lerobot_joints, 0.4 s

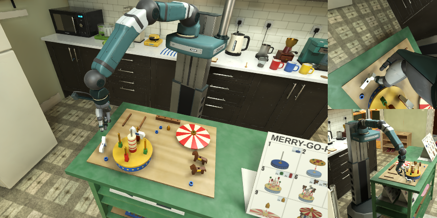R joints 3 77 54 55 143, 702 -23 994, 41 34 -84, -72 -45 -53, 11, tips 15 28 124, 15 66 125, 6 43 74. Torso joints 913. Base. Camera 1016 508 1543, -67 -44 -60, -58 81 5
{"j1.pos": 2.7, "j2.pos": 76.9, "j3.pos": 54.4, "j4.pos": 54.6, "j5.pos": 143.0, "grip.pos": 12, "thumb_x.pos": 15.1, "thumb_y.pos": 28.4, "thumb_z.pos": 123.9, "index_x.pos": 14.9, "index_y.pos": 65.6, "index_z.pos": 125.2, "middle_x.pos": 6.4, "middle_y.pos": 43.4, "middle_z.pos": 74.0, "t1.pos": 912.7, "forward.pos": 0.0, "left.pos": 0.0, "turn_left.pos": 0.0}

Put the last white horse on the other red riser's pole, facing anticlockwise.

{"j1.pos": 2.6, "j2.pos": 78.2, "j3.pos": 52.5, "j4.pos": 55.3, "j5.pos": 143.0, "grip.pos": 22, "thumb_x.pos": 15.1, "thumb_y.pos": 21.4, "thumb_z.pos": 123.9, "index_x.pos": 14.9, "index_y.pos": 71.6, "index_z.pos": 125.2, "middle_x.pos": 6.2, "middle_y.pos": 43.7, "middle_z.pos": 73.4, "t1.pos": 912.6, "forward.pos": 0.0, "left.pos": 0.0, "turn_left.pos": 0.0}
